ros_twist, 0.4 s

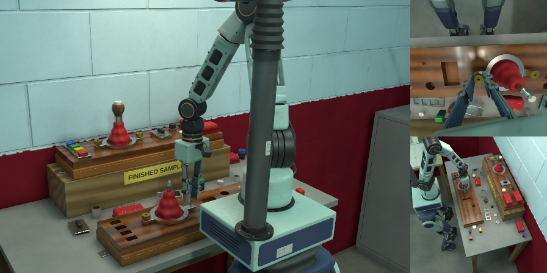R 320 44 115, 0 0 -100, -23 97 0, 25. Base. Camera -784 778 751, 77 -55 -32, -57 -82 3

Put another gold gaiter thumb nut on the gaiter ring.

twist: {linear: {x: -0.002, y: -0.002, z: -0.030}, angular: {x: 0.00, y: 0.00, z: 0.00}}
gripper: {position: 0.016}
cmd_vel: {linear: {x: 0.000, y: 0.000}, angular: {z: 0.000}}
